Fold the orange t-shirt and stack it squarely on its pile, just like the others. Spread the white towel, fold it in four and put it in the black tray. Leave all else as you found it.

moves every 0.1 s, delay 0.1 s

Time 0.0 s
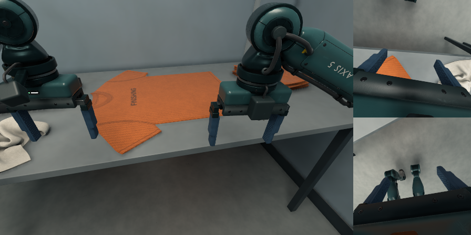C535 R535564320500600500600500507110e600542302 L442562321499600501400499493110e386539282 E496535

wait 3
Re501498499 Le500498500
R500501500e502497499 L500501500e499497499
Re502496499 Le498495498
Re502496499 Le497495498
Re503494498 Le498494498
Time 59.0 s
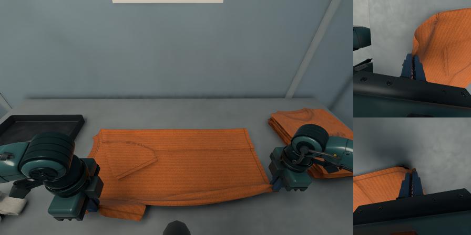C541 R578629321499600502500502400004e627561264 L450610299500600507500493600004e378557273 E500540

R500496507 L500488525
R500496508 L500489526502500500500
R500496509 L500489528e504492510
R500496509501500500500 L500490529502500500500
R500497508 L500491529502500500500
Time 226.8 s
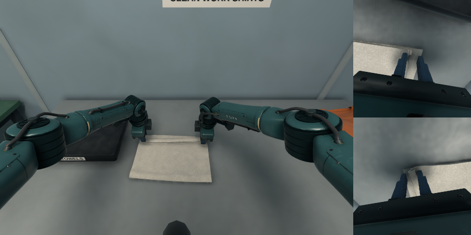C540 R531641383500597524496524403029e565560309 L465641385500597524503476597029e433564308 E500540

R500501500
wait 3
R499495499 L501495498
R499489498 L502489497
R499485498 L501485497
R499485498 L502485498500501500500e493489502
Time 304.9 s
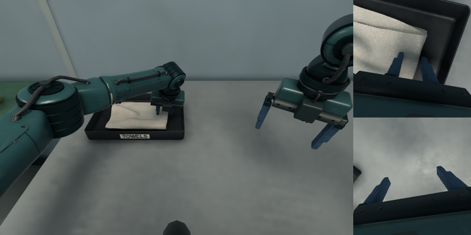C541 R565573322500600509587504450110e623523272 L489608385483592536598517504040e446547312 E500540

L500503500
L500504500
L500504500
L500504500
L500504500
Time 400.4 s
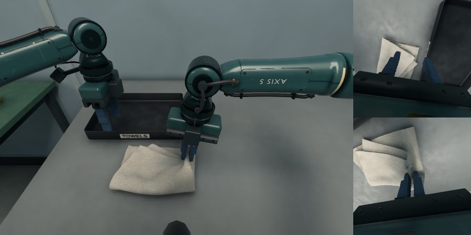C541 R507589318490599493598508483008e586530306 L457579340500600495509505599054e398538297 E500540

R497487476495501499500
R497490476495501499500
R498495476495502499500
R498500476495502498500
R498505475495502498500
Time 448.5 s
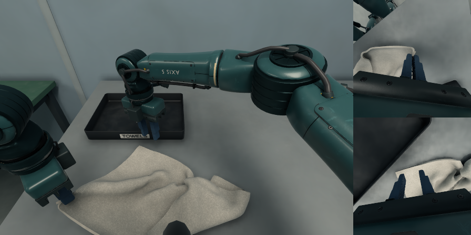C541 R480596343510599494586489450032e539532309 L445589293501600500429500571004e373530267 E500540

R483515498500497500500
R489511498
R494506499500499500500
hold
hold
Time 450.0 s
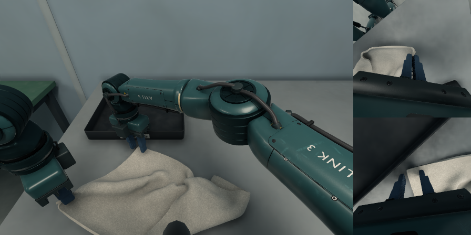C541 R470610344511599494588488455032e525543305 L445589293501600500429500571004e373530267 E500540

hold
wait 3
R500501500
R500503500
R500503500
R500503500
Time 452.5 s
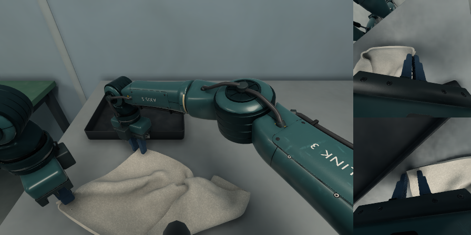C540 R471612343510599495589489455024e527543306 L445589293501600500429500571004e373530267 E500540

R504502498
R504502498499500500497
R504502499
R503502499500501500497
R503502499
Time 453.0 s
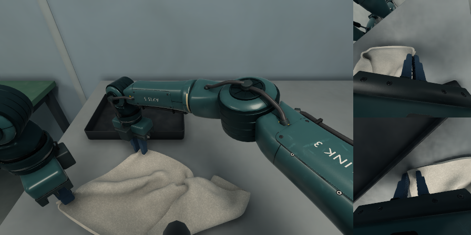C540 R473612343510599495589489455017e529543306 L445589293501600500429500571004e373530267 E500540

R502502499500500499497
R501502500
R500502500499500500497
hold
R500502500500500500497
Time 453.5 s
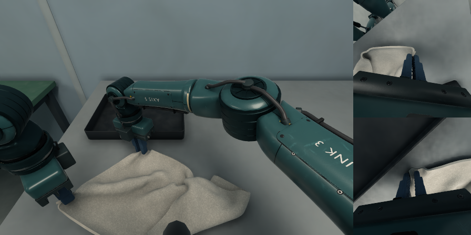C540 R473612342510599494588488455012e529542307 L445589293501600500429500571004e373530267 E500540

hold
R500502500500500500497
hold
hold
hold
R499503500500500500497
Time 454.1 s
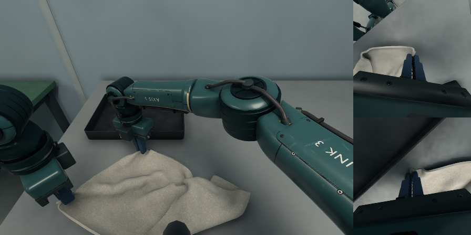C540 R473611342511599494588488455004e529542307 L445589293501600500429500571004e373530267 E500540

hold
hold
R500503500500501501504
hold
R500503500500500500500
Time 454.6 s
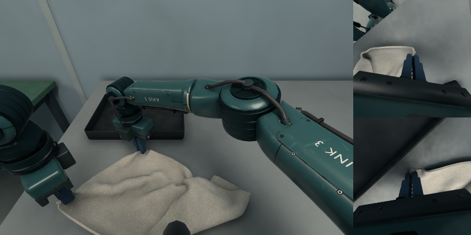C540 R473612342510599495588488454004e529542307 L445589293501600500429500571004e373530267 E500540

hold
hold
hold
R503497500500502501500
R507491499501504502500 L500499501
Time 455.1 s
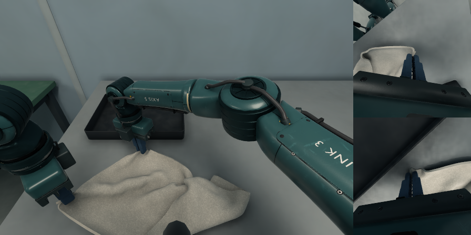C540 R473611342511599495588488455004e529542307 L445589293501600500429500571004e373530267 E500540

R512483499501505502500 L501498501500499501500
R515476499501507502500 L502497501
R517472499501508502500 L503496502
R518471499502509503500 L503494502
R519470499502509503500 L503492502500499500500
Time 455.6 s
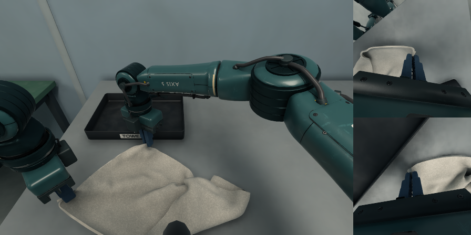C541 R480600342506600496583493445004e541535310 L446588293500600500429500570004e374530268 E500540

R519470498502509503500 L503491503
R519471498501508502500 L504490504
R519471498501508502500 L504489504
R519471498502509502500 L504488504500502501500
R519470497502509502500 L505486504501504501500
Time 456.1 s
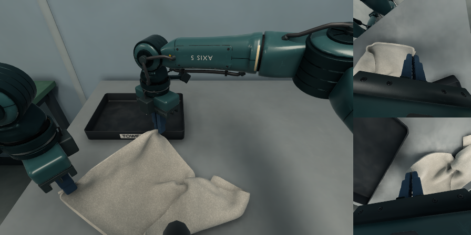C541 R490585340500600500573499432004e556525310 L447583295500600500428500570004e376527271 E500540

R521471496501509501500 L506483505502506501500
R522471496501508501500 L506479507502507501500
R523471495501508501500e524480490 L507475508501508501500e508485507
R523470494501509501500 L508472509501509501500e510482507
R523470494502509501500 L509469509502509501500
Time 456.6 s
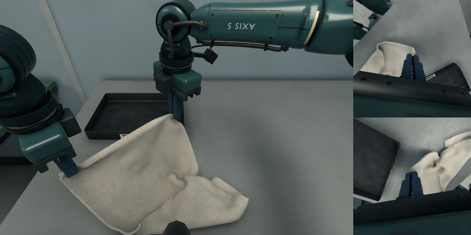C541 R501569338498600503562504422004e570515306 L451572298498600503438497578004e379522274 E500540

R522471495502509500500 L508467510502509501500
R520471495501509500500 L508466511501509501500
R519470495501509501500 L507465512501509501500
R517470497502508501500 L506466512502508502500
R514471497502508501500 L504466512502508502500
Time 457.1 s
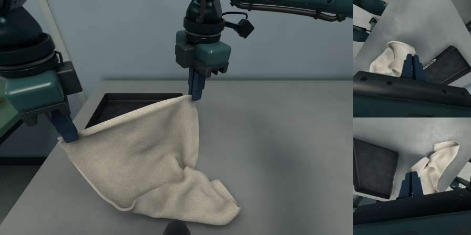C541 R512553335496600506549507413004e581507300 L455554304497600506451494587004e385513278 E500540

R509470499502508501500 L502467512502508501500e509485502
R507470500502508501500 L500468512503507501500
R505469500502506500500 L500470513503506501500
R504469502503506500500 L500470513503506501500e509485498
R504469503504505501500 L499470514504506501500e509480494
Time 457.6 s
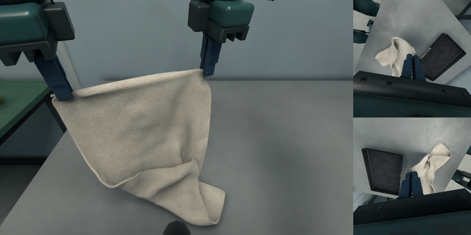C540 R516537334496599511537511408004e584501295 L456537311496599510463489592004e390506280 E500540

R504469503504505501500 L499469514504505501500e509478491
R503469503504505501500 L500469514504505501500e511476490
R502469504503505501500 L499469515504505502500e512477489
R503469505503506501500 L499468516504505502500e513479491
R502468506504506501500 L498468516504505501500e513481492
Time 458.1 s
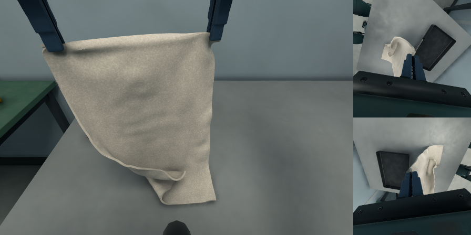C541 R518521336495598517528518406004e582494291 L456520318495598517472482594004e396495276 E500540

R502468507504505501500 L498468517504505501500e513484495
R501469507504505501500 L497469517504505501500e513488499
R501473507503505500500 L497472515504505501500e513491501
R501476506503504500500 L498477513503504501500e512490498
R501482505502503500500 L498482510503503501500e510490496
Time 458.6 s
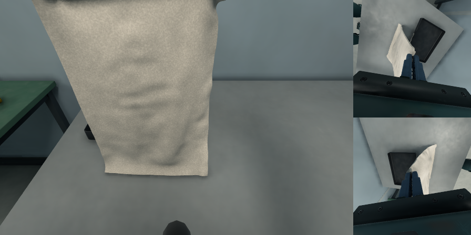C541 R519505339495597523519524405004e576488288 L455504326496597523481476595004e403487274 E500540

R501487504502502501500 L498487508502502501500e508492496
R500494503 L498493504
hold
hold
hold
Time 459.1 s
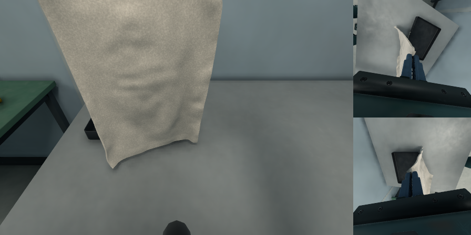C541 R519500340495597526517526405004e573486287 L455499329496597525483474595004e407484273 E500540

R501500500
hold
hold
hold
hold
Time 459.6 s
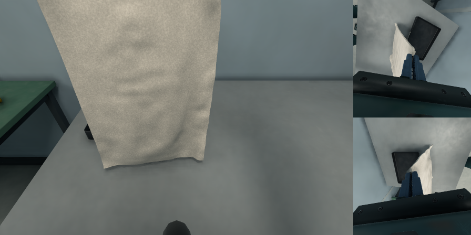C541 R519500340495597526517526405004e573486287 L455499329496597525483474595004e407484273 E500540

hold
hold
hold
hold
hold
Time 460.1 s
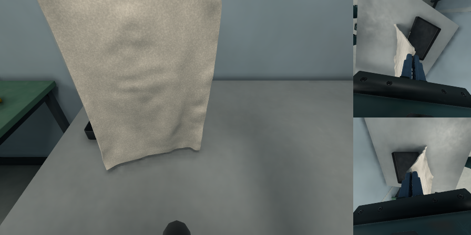C541 R519500340495597526517526405004e573486287 L455499329496597525483474595004e407484273 E500540

hold
hold
hold
hold
hold
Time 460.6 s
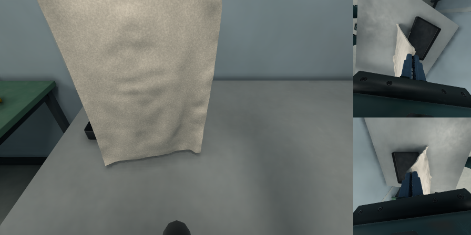C541 R519500340495597526517526405004e573486287 L455499329496597525483474595004e407484273 E500540

hold
hold
hold
hold
hold
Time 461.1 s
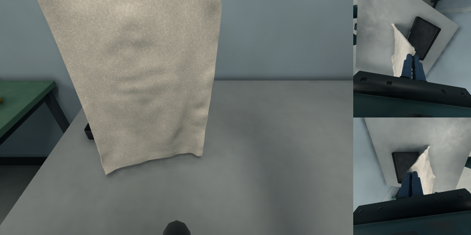C541 R519500340495597526517526405004e573486287 L455499329496597525483474595004e407484273 E500540

hold
hold
hold
hold
hold
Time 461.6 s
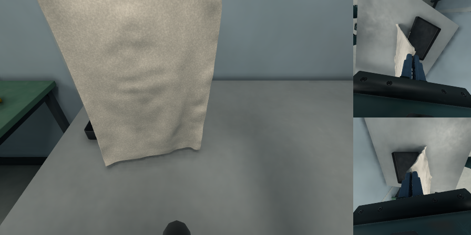C541 R519500340495597526517526405004e573486287 L455499329496597525483474595004e407484273 E500540

hold
hold
hold
R500500508500501499500 L499501510501501500500
R501500517501502499500 L499501521
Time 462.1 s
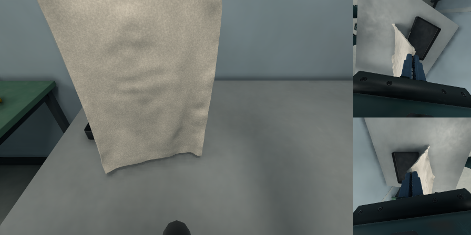C540 R519500341495596526517526405004e573486287 L455499330496597526483474595004e407484273 E500540

R501502523502502500500 L499502528502501501500
R501502523502502500500 L500503527502502501500
R501505515502502500500 L501507517502502501500
R501509504502502500500 L500512506502502500500e495503500
R503516492 L501517493501501500500
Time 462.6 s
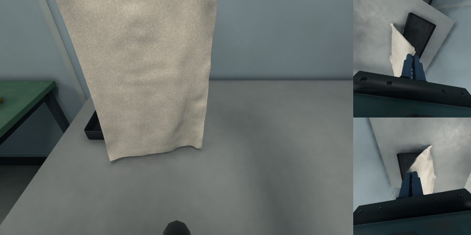C541 R519501350496596528514528405004e567487290 L455501341496596528486471595004e411485278 E500540

R504520482500501500500 L502520482
R504520476498500500500 L503520476499500500500
R504518473497500500500e523500493 L503519473498500500500
R504518473497500499500 L504519473497500500500
R505519474497500499500 L504520474496500500500
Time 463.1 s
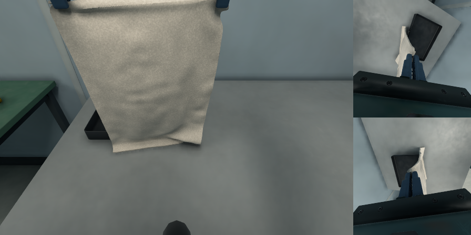C541 R521511340497596527513527405004e579489288 L456511331496596528487472595004e403488275 E500540

R504521476497500500500 L503521476496500499500e488505493
R504522477496501500500 L503523477496500499500e488505492
R504522477496501500500 L503523477497500500500
R504523477497500499500 L503524477497500500500
R504524477497500499500 L503524477496500500500
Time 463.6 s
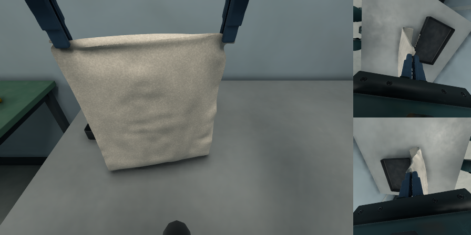C541 R522522328497598522513522403004e588491286 L458522319497597523487477596004e397490271 E500540

R503524477496500500500 L502524477496500499500
R503523477496500500500 L503524477496500499500
R504522477496500499500 L503524476496500500500
R504522475496500499500 L503523474496500500500e494503495
R504522473495500500500 L503522473495499499500
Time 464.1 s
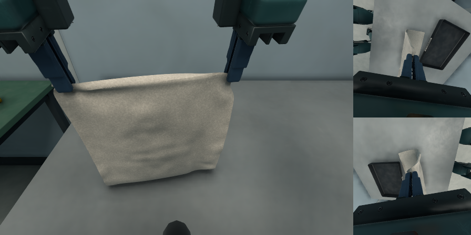C541 R524534316498599516513517402004e594495285 L459535307498599517487483598004e392494270 E500540

R505521472495500499500e510503495 L504521472495499499500
R505521472495500499500 L504522472495500500500
R504521473495500499500 L503522472495500500500
R504522475495500500500 L503523474495500499500
R504523479495500499500 L502524479495500499500
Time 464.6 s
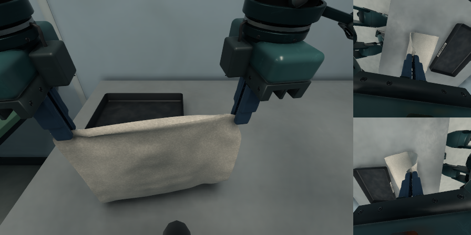C540 R526546302499600509514509401004e599497283 L461546293499600510486490599004e389496268 E500540

R503525482495500499500 L502525483495500500500e497504503
R502527487495500499500 L501527487494500500500e499505505
R501529492494500499500 L501530491494500499500e499508508
R501530496493500499500 L500531496493499499500
R500530500494500499500 L499530499494499499500
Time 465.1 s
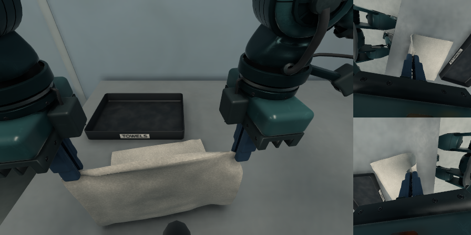C540 R527560296501600500514500401004e601502286 L462560287500600501487500599004e388499270 E500540

R500527506495500499500e496511510 L499527506495500500500
R498524512496500500500 L498525512496500500500
R497523519497500500500 L497524519496500500500
R497522524497500499500 L496523523497500499500
R497521527497500499500 L495522526497500499500e502511511
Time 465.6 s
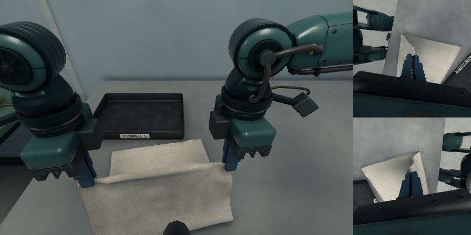C540 R526573302501600492514492401004e599508292 L461573293501600492486508599004e389506277 E500540

R496521528497500500500 L495521528497500500500e504509512
R496521528497500500500 L496521528497500500500e506510513
R496522526497500499500 L496522526497500500500
R497522524498500499500 L496523524498500500500
R497522523498500500500 L497523523498500500500
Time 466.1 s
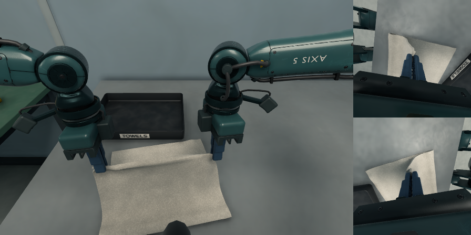C541 R524585316503599486513486402004e593516299 L459584307502599486487514598004e391511284 E500540

R497522522498500500500 L497522522498499499500
R497523522498500500500 L496523522498499499500
R497522522498500500500 L496523521498500500500
R497522521498500500500 L497523521498500500500e510510513
R497520519498500500500 L497520519498500500500
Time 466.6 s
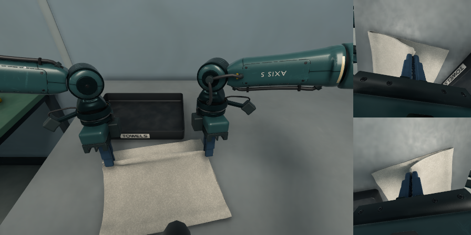C541 R522596328503598482513482403004e587524304 L458596319502598483487518598004e394519291 E500540

R498517516498500499500 L497517516498500500500
R499512512 L498513512
R499509509 L499509508499500500500
L499504504
hold
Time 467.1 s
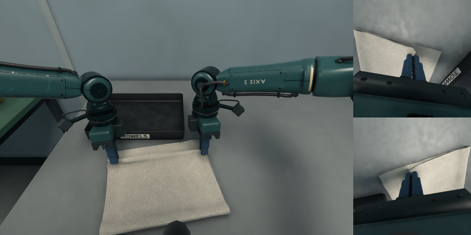C541 R521604335504598480513480403004e581530308 L457604326503598480487520597004e398523295 E500540

R500500500 L500500500
L500500500
R500500500499500500500
hold
R500500503 L499501502
R499501506500499500500 L498502504500499500500
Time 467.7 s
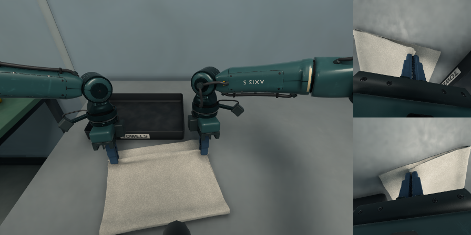C541 R521604335504598479513479403004e581531308 L457604326503598480487520597004e398523295 E500540

R497502510501499501500 L498503507501498500500
R496503512501498501500 L497503509501498500500
R497504514501498500500 L497504510501498500500
R497506515501498500500 L497506510501498500500
R497507514501498500500 L497507510501498501500
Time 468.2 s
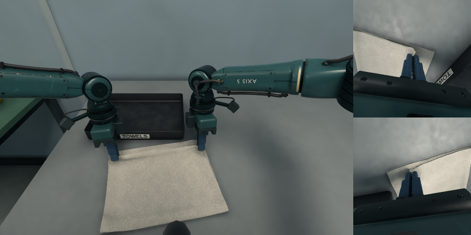C541 R520605341503598481516481403004e577532309 L456606330504598482484519597004e398525296 E500540

R497507514501498501500 L497508510501498501500
R498506512 L498507509
R498506510 L498507508
R499506507 L498506506
R499505505 L499504504
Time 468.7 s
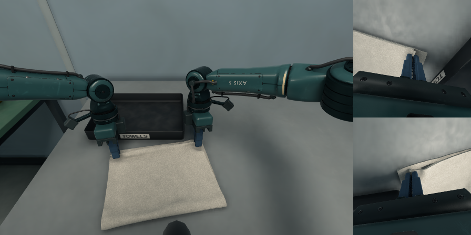C540 R519609347503598482518482403004e573536310 L454610335503598483481518597004e400527298 E500540

hold
L500501500
hold
hold
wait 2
R500500502500500500536 L499499502500500500536e501497500
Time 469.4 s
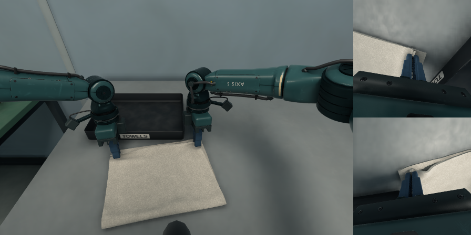C541 R518610348503598482518482403004e572537311 L454611335503598483482518597004e400528298 E500540

R499500504 L499499504e501498500
R499500504e495497501 L499499505e502499501
R499499504501499499500 L499500504e502499501
R499499504 L499499504
R498499504 L499499504
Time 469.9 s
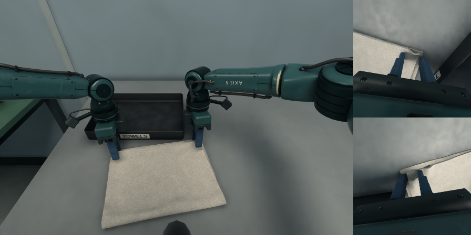C541 R518610350503598483518482403032e570536311 L454610337503598483482518597038e401527298 E500540

R499500504 L499499504
R499500503 L500500503
R499500502 L500500502
hold
hold
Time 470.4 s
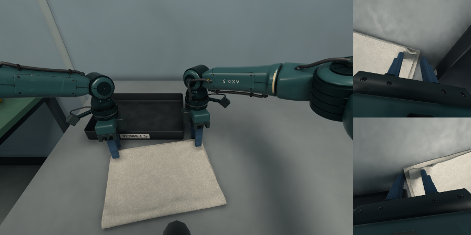C541 R518609351504598483519483403040e568536311 L453610339503598483482518597040e402527299 E500540

hold
R500491500500500500506 L500491500500499499506
R500482500 L500482500500500499500
R501477500501503500500 L500476500501503500500
R502478498501506500500 L502478500501506500500
